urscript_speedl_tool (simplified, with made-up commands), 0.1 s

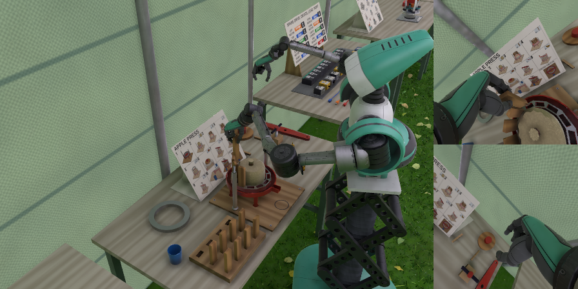R 196 917 1913, 0 100 0, -93 0 36, 27, tips 16 18 124, 15 77 125, 6 43 74, -10 40 66, -21 39 59. L 43 1034 1524, 1 100 0, 83 -1 -56, 9, tips 15 -33 124, 24 -57 126, 6 -58 125, -10 -43 56, -22 -42 51. Base. Camera 1309, -2 57 82, 100 4 0

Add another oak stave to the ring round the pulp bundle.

right: speedl(in_tool([0.000, 0.000, 0.000, 0.00, 0.00, 0.00]), a=5)
right: rq_move(183)
right: set_thumb([0.000, 0.000, 0.000])
right: set_index([0.000, 0.000, 0.000])
right: set_middle([0.000, 0.000, 0.000])
right: set_ring([0.000, 0.000, 0.000])
right: set_little([0.000, 0.000, 0.000])
left: speedl(in_tool([-0.008, 0.000, 0.154, 0.00, 0.00, 0.00]), a=5)
left: rq_move(255)
left: set_thumb([0.000, 0.000, 0.000])
left: set_index([0.000, 0.000, 0.000])
left: set_middle([0.000, 0.000, 0.000])
left: set_ring([0.000, 0.000, 0.000])
left: set_little([0.000, 0.000, 0.000])
set_base([0.000, 0.000, 0.00])
